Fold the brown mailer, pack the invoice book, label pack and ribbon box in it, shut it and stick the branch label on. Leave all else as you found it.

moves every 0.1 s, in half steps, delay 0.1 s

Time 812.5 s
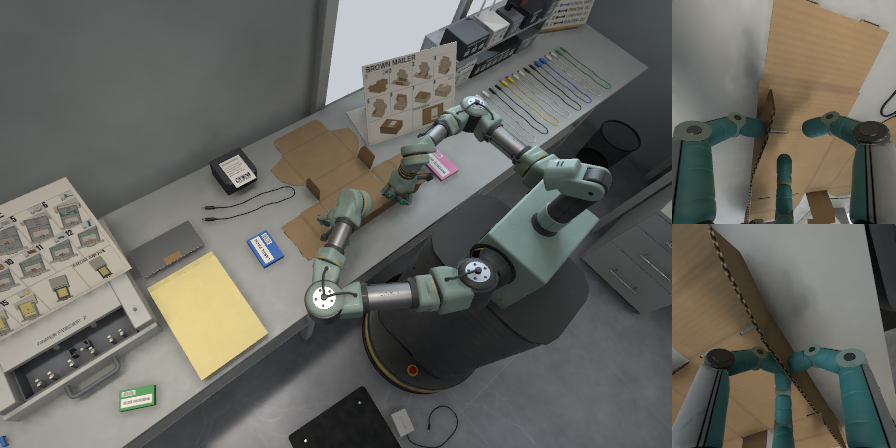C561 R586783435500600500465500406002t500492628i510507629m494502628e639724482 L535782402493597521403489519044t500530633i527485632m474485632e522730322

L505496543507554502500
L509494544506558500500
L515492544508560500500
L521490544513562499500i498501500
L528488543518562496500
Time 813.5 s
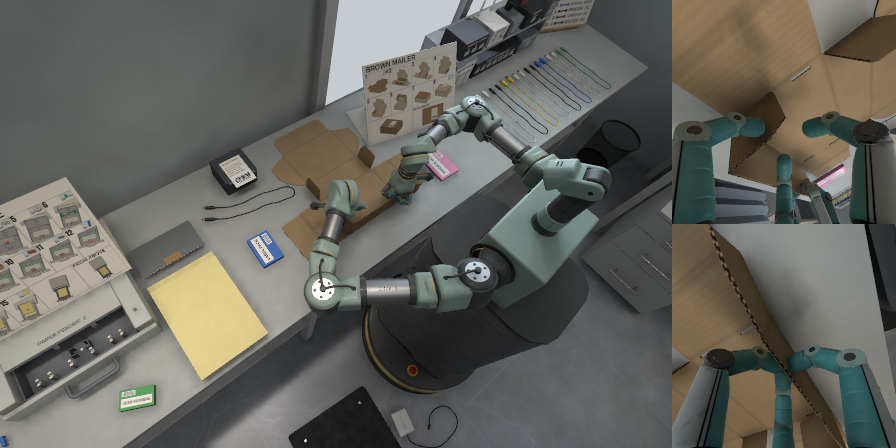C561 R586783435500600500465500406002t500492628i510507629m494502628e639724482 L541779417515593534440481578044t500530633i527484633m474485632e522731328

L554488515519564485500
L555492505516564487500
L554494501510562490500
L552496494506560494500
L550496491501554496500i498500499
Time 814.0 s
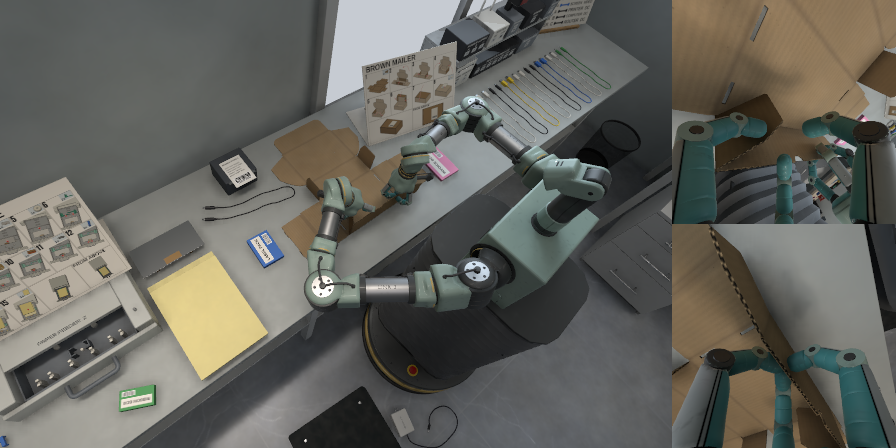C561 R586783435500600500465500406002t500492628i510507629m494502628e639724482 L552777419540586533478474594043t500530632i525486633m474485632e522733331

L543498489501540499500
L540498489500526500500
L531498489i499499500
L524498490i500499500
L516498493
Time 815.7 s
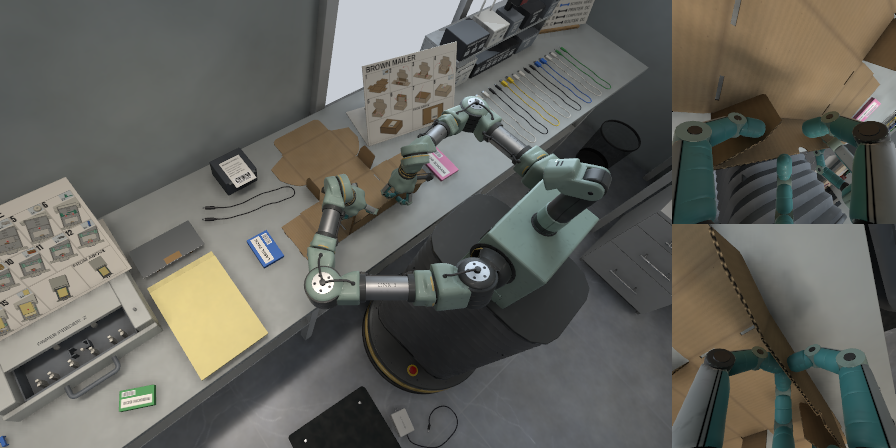C561 R586783435500600500465500406002t500492628i510507629m494502628e638724482 L553777419542585531482474595044t500530632i526484633m474485632e522733331

L448492489481428515500i500501499
L458482485481440512500
L468468487484452510500
L478454488487466507500
L487446493493478504500
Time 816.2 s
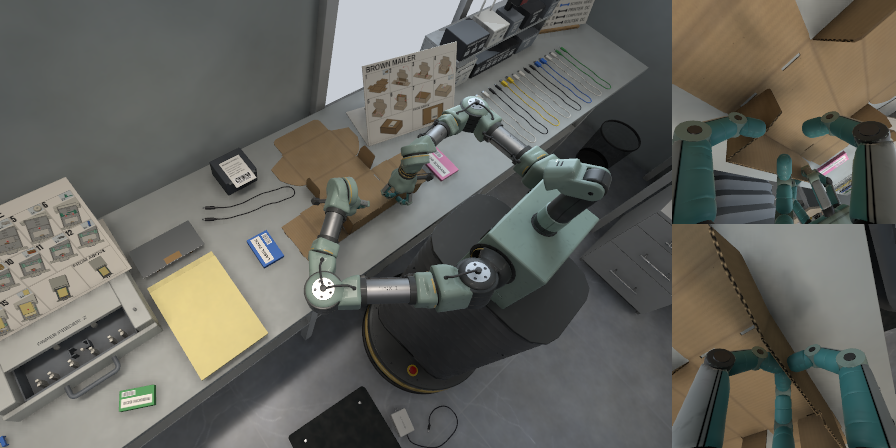C561 R586783435500600500465500406002t500492628i510507629m494502628e639724482 L542775417519592535444480580044t500530632i526485632m474485632e522730328

L496456496
hold
hold
L501494501
hold
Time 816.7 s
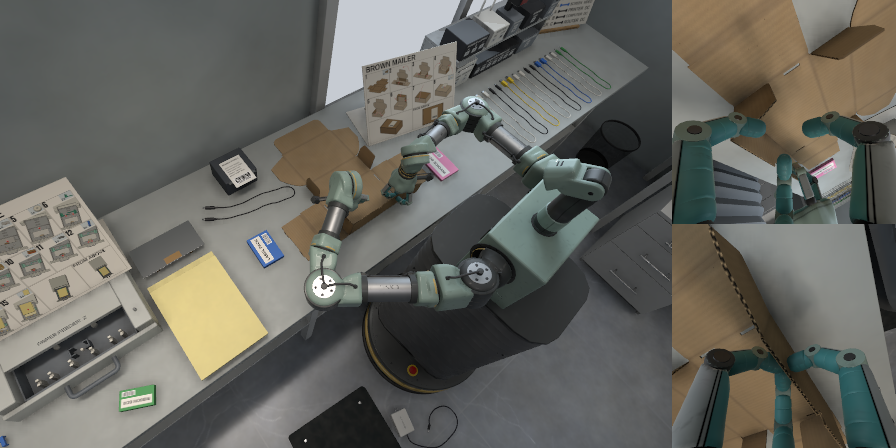C561 R586783435500600500465500406002t500492628i510507629m494502628e639724482 L540768416513593534437482575044t500530632i526485632m474485632e521725328

hold
R504514504t500509494i485491489m512494490
R504508504t500503498i494496497m505498497
R504506504t500499500i500500501m499500500
R503504503t500498500i501501500m498501500
R504500501t500496500i503501500m497502500
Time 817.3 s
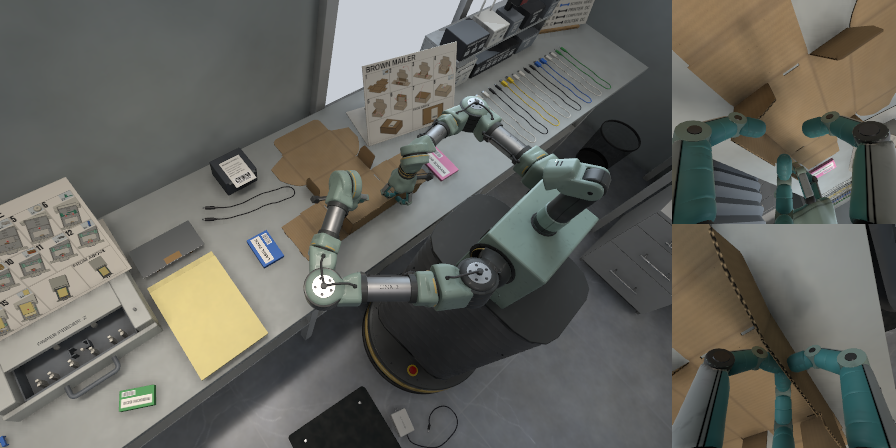C561 R586783435500600500465500406003t500491628i510507629m493503628e639724482 L540768416514593534437482575044t500530632i526485632m474485632e521725328

R503490500t500496500i504502500m496502500 L500496497499496501500
R504458501501500501500t500486504i513507503m487508503 L483498491493474496500
R507430510501502501500t500483504i519510504m484510504 L463500485487450490500
R515424538497510503500t500485503i514507503m486509504 L445504481482430484500
R527442571496522504500t500492501i507503502 L435504479479420484500
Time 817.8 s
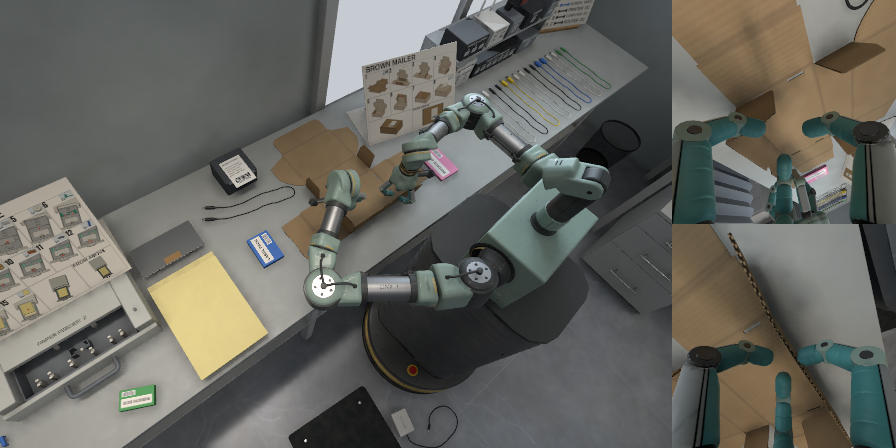C561 R586778436500600500464500407034t500476632i524514632m480511631e639721482 L537768415512594532426486566044t500530632i526485632m474485632e521725328

R535470599493530504500i500499500m496503501 L432504479478416483500
R541488614491534506500i498499500 L434504481478414483500
R541498619491536506500 L432504479478414483500
R541502619491536506500t500499500 L431504478478414483500
R541502619493536507500 L431504478478414483500
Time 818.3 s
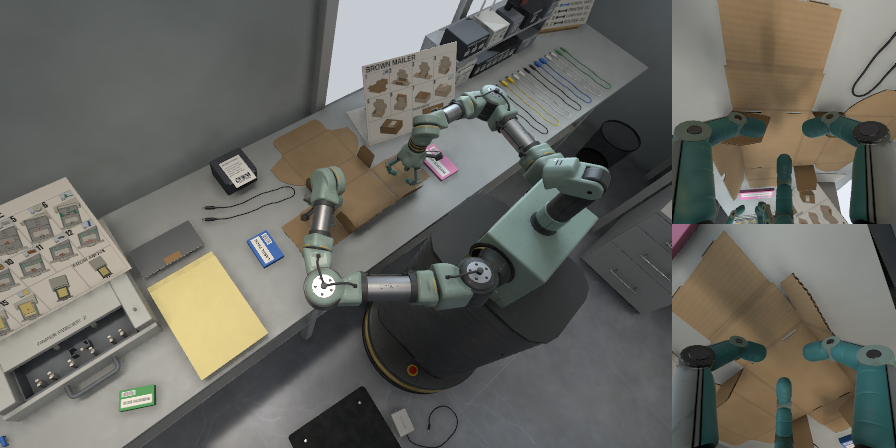C561 R592773454496600496447494415043t500471632i526515633m475515632e653718491 L524770411508597524402503519044t500530632i526485632m474485632e521724328

R542504618494534506500 L431504478479414484500
R541504619493536507500 L434506481479414484500
R541510619493534504500 L434508481479416484500
R535526614493532504500 L437518484479418484500
R530546605496526504500 L435532485479426484500
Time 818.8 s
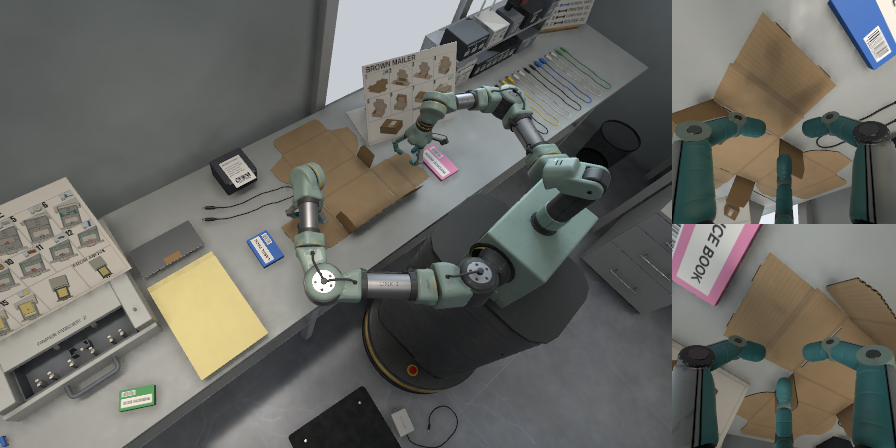C561 R599774477491599492430488430044t500470632i526515633m475515632e671721497 L510771407508599514408513463044t500530632i526485632m474485632e521724330

R517570589497518503500 L432566493485446490500
R509586572 L429598499
R502586554 L439610503
R499576540 L452600505
R498560521 L472576502
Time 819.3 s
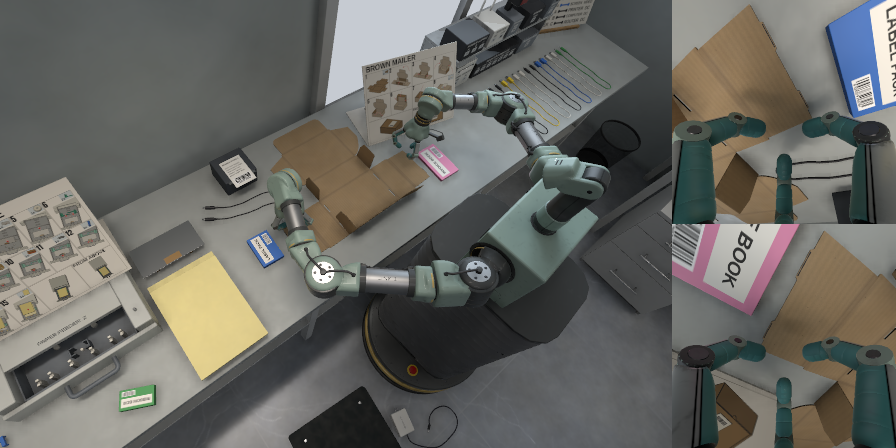C561 R601788492489599491423486437044t500470632i526515633m475515632e679728497 L498786407511599509423514437044t500530632i526485632m474485632e521728337

R498546510 L489556503
R500534500 L499538501
R499524499 L503524503
R500514497 L504514501
hold
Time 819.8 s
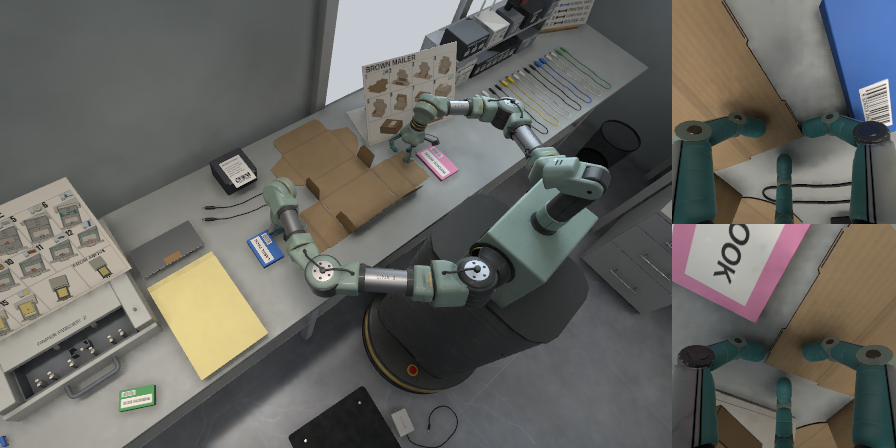C561 R601796494489599491423486437044t500470632i526515633m475515632e678734496 L495796407511599509423514437044t500530632i526485632m474485632e522734340

Rt500500501
hold
Lt500500501
hold
R500502497t500499502
R496502496 L507502504
R490502496499498501500 L513502510501498499500
R486502491494498506500t500499502 L517500512504498493500t500501502
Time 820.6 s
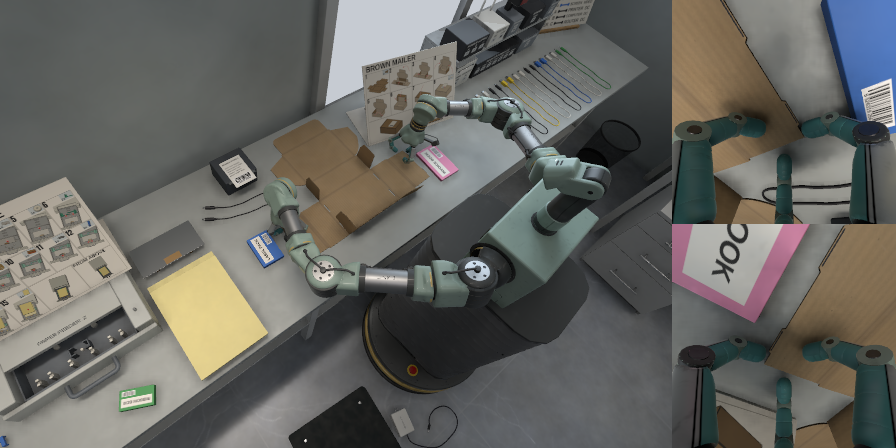C561 R601796494489599492423487437044t500470632i526515633m475515632e677734496 L495796407510599509423513437044t500529632i526485632m474485632e522735340

R485500490491498511500 L518498513509500489500
R486496488486500517500 L517494512513500482500
R487494487483500522500t500500502 L518494510517500478500
R489492489480500525500 L515492510520500475500
R490490490477498528500t500504501 L514490509522500473500t500496500
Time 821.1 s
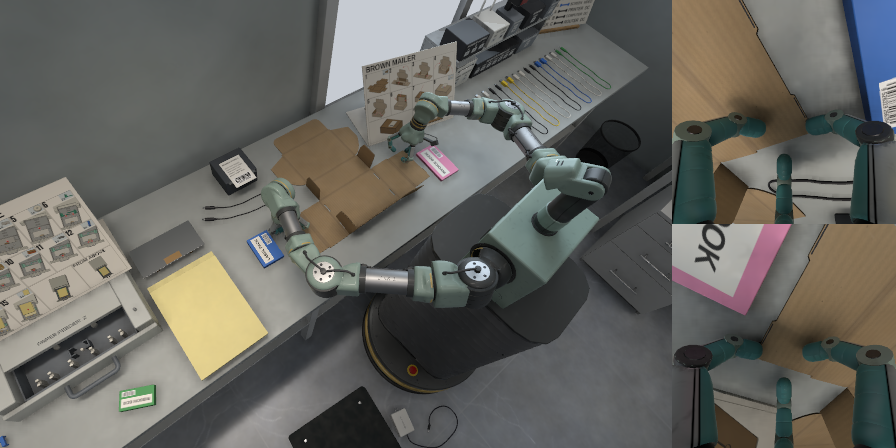C561 R599795493484598487424479438046t500466633i526515633m475515632e678735496 L497795409516598514425521437047t500534634i526485632m474485632e523735340

R493488490477498528500t500507500 L513488507523502472500t500493499
R494484491477498528500t500509499 L511484506523502472500t500491498
R494482491481498524500t500511498 L513480507519502476500t500489498
R492476489486498517500t500512497 L515476507513502482500t500487497
R490472487493498510500t500514496 L518472510507502490500t500486495
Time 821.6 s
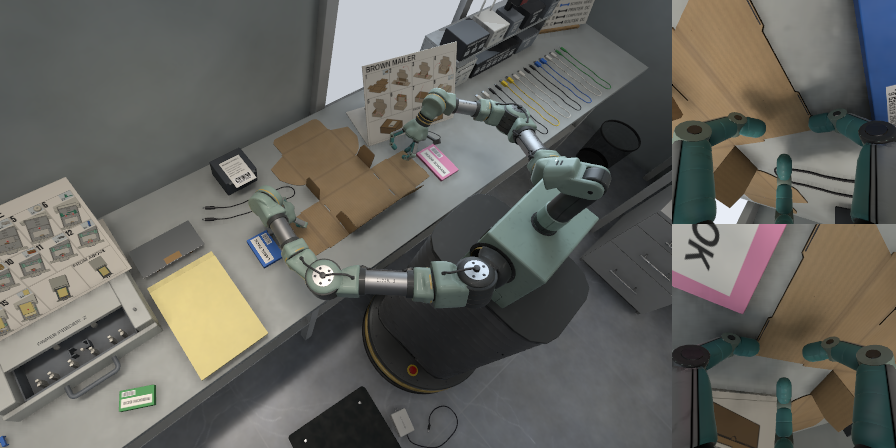C561 R598792493468591475429460442049t500462636i526515633m475515632e686739496 L497792409531591526430540441049t500538636i526485632m474485632e523736338

R487466484499498501500t500516495 L520466512501502499500t500484494
R485464481504498496500t500518494 L522464514497502506500t500482493
R482462479507498490500t500519493 L525462517493502510500t500481493
R478464474510498487500t500519492 L529464522489502511500t500482493
R474466470512498486500t500519492 L535468525487502513500t500483493
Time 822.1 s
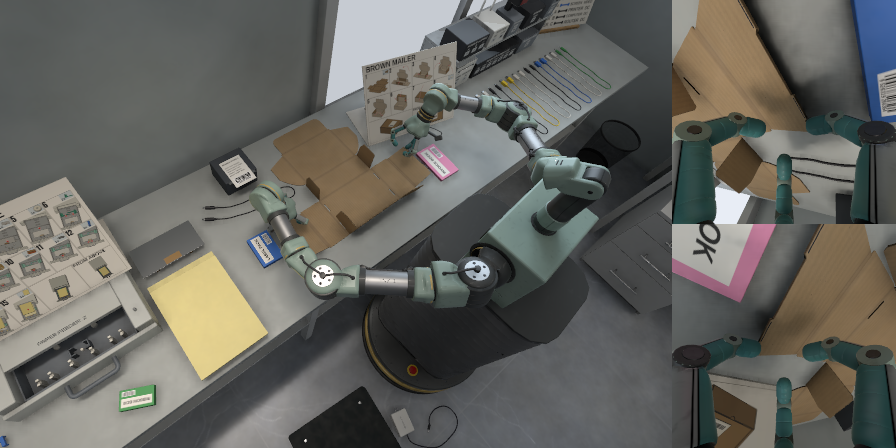C561 R597786493470593477428462442047t500465635i526515633m475515632e685736497 L498786410528593525429537440046t500533633i526485632m474485632e522734337

R468468467513498485500t500517493 L539470529486502514500t500486495
R465474464513498482500 L542474532484502515500
R465478464513500482500t500506500 L541478530484500515500t500496502
R465478464513500482500t500500504 L539480529487500515500t500502505
R462480461510500487500t500496506 L542482532490500513500t500505507
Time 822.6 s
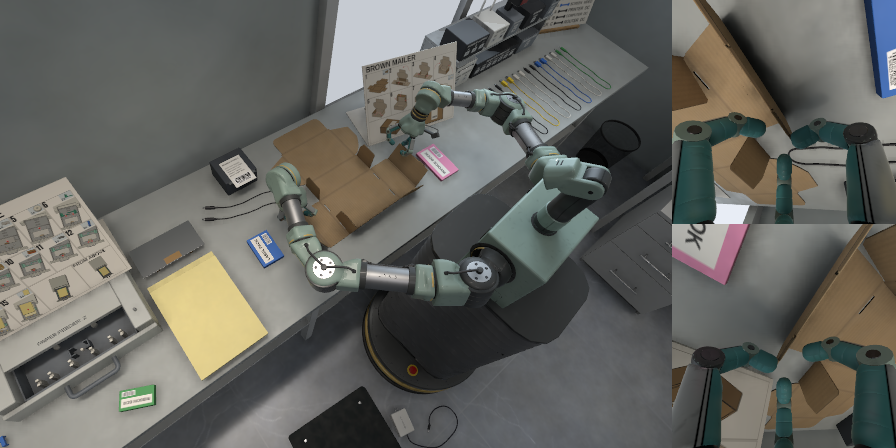C561 R592780488481597485425476438035t500484624i526515633m475515632e675729497 L503780414518597515426524438035t500517624i526485632m474485632e522729341

R458484460509500492500t500493507 L548486535493500510500t500508508
R458492460t500490508 L549492536t500509508
R460498461503500497500t500489507 L549498536t500510507
R465506464t500489507 L543506530t500511507
R468512467t500489507 L538512527t500510506
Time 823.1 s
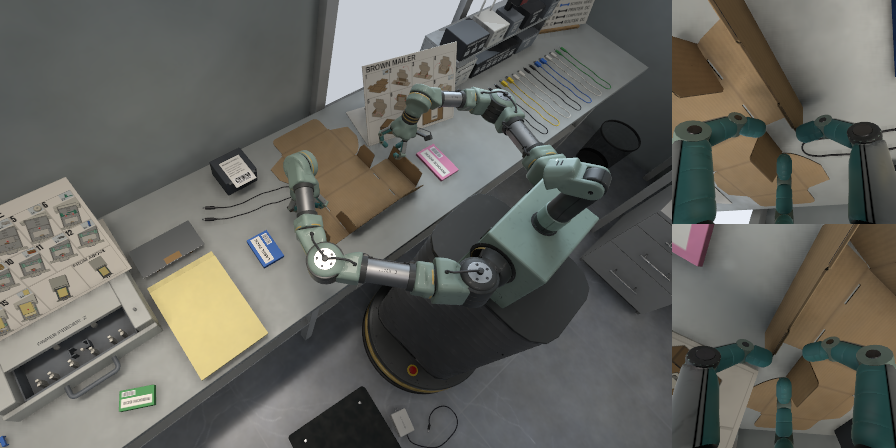C561 R585777482486598490424482437039t500477629i526515633m475515632e664725495 L510777420512599512424517437040t500524630i526485632m474485632e522727346

R479514476t500490506 L529514519t500510506
R486512483t500490506 L518512510
R496500490t500490506 L510500504t500510505
R501486496 L504486499
R508470500t500490506 L499470493t500510505
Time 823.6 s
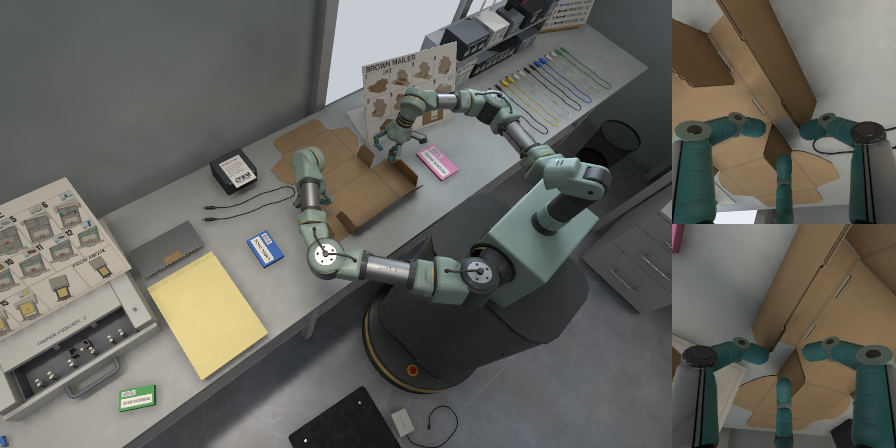C561 R581777479486599490424483437042t500473631i526515633m475515632e659724493 L514777424512599511424517437042t500528631i526485632m474485632e522727349

R513460504 L493460490
R513466504 L493464490t500504503
R510474502t500500501 Lt500499500
Rt500505497 Lt500495498
Rt500506497 Lt500494497
